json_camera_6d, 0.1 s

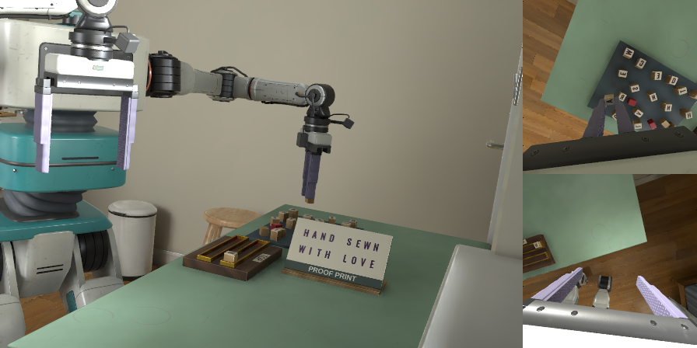R -281 -18 1017, -11 98 18, -73 4 -68, 128. L 125 50 1700, -11 98 17, 24 19 -95, 21. Base. Camera 418, 11 -98 -17
{"right": {"position": [-0.281, -0.018, 1.017], "rotation": [0.676, 0.203, -0.709, -0.729, 0.041, -0.683], "gripper": 0.128}, "left": {"position": [0.125, 0.050, 1.700], "rotation": [0.964, 0.060, 0.259, 0.243, 0.194, -0.950], "gripper": 0.021}, "base": [0.000, 0.000, 0.000]}

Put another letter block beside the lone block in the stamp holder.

{"right": {"position": [-0.281, -0.018, 1.017], "rotation": [0.676, 0.203, -0.709, -0.729, 0.041, -0.683], "gripper": 0.128}, "left": {"position": [0.107, 0.046, 1.649], "rotation": [0.994, 0.105, 0.028, 0.009, 0.174, -0.985], "gripper": 0.000}, "base": [0.000, 0.000, 0.000]}
